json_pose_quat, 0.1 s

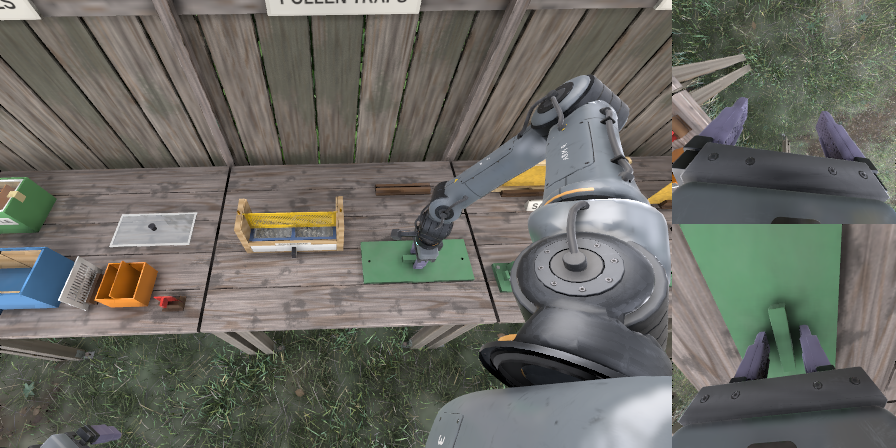R 179 -524 27, 0 0 -100, 54 -84 0, 42. L 546 262 173, 0 0 -100, 0 100 0, 94. Head -59 59. Camera 195 -58 889, 26 -44 -86, -86 -51 0
{"right": {"position": [0.179, -0.524, 0.027], "rotation": [0.001, 0.959, 0.283, 0.000], "gripper": 0.042}, "left": {"position": [0.546, 0.262, 0.173], "rotation": [0.000, 0.000, 1.000, 0.000], "gripper": 0.094}, "head": [-1.031, 1.031]}

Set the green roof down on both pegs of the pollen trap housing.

{"right": {"rotation": [0.001, 0.959, 0.282, 0.000], "gripper": 0.002}, "head": [-1.030, 1.031]}
